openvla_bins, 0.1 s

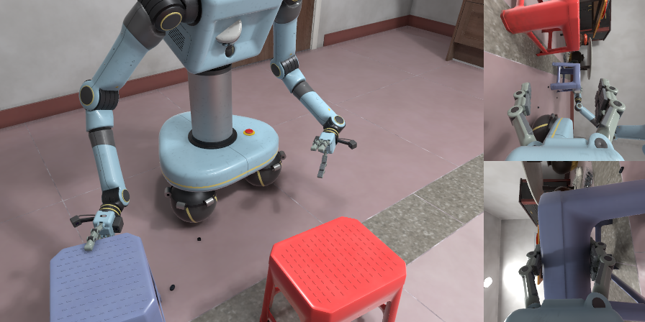R -397 259 1052, -3 63 -78, -2 78 63, 72. L 268 12 1393, -40 65 -65, -20 -75 -63, 104. Camera 1074, 0 -83 -56

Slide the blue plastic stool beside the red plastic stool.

124 124 134 128 117 120 124 128 128 128 128 128 128 255
